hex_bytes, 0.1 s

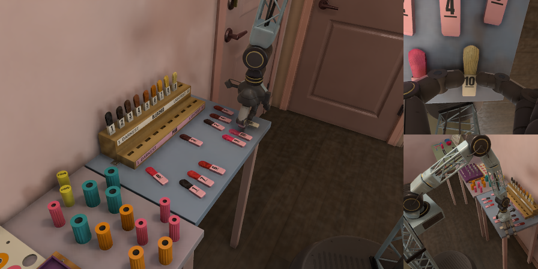R 205 651 959, 4 100 9, 51 -10 85, 15, tips 0 -21 158, 30 114 166, 0 17 160, -30 115 165. Camera 1464, 3 60 80, 100 -5 0

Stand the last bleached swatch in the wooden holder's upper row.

8108067B48138AE7F0FF58008008008007E38178008008008007E3813
